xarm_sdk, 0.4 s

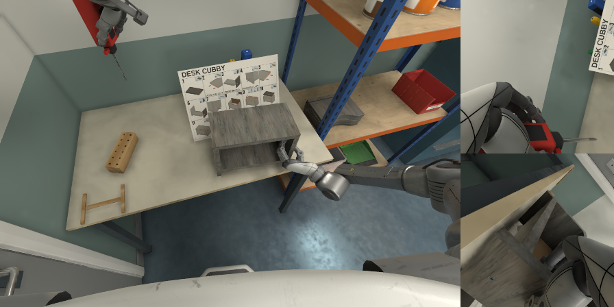R 604 -272 902, 98 10 17, -11 99 -1, 11, tips 16 33 133, 26 60 136, 6 61 135, -12 61 131. L 679 241 1305, 11 57 -82, -98 18 -2, 35, tips 14 -24 133, 26 -76 136, 6 -76 135, -11 -75 132. Base. Head -5 56. Camera 129 -8 1573, 55 -5 -83, -9 -100 0
right.set_servo_cartesian([604.4, -271.6, 901.5, -2.3, 80.0, 3.8])
right.set_gripper_position(90)
right.move_thumb(15.7, 32.9, 133.4)
right.move_index(25.9, 59.6, 136.3)
right.move_middle(5.8, 60.6, 135.3)
right.move_ring(-11.7, 61.0, 131.4)
left.set_servo_cartesian([679.1, 241.0, 1304.8, -178.9, 35.3, -99.6])
left.set_gripper_position(291)
left.move_thumb(14.3, -24.2, 133.4)
left.move_index(26.4, -75.9, 135.7)
left.move_middle(6.3, -75.8, 134.8)
left.move_ring(-11.5, -75.2, 131.6)
base.move(0.0, 0.0, 0.0)
head.move(-5.1, 55.9)

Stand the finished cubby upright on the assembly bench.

right.set_servo_cartesian([604.6, -272.4, 899.5, -1.9, 80.1, 3.7])
right.set_gripper_position(0)
right.move_thumb(26.7, 90.8, 95.5)
right.move_index(16.6, 24.2, 115.1)
right.move_middle(5.5, 47.2, 128.3)
right.move_ring(-11.6, 54.4, 128.7)
left.set_servo_cartesian([678.2, 241.4, 1305.9, -178.8, 35.3, -99.5])
left.set_gripper_position(167)
left.move_thumb(21.3, -73.1, 111.4)
left.move_index(22.3, -46.9, 125.7)
left.move_middle(5.5, -61.7, 129.8)
left.move_ring(-10.8, -66.7, 129.4)
base.move(-0.1, 0.1, 0.0)
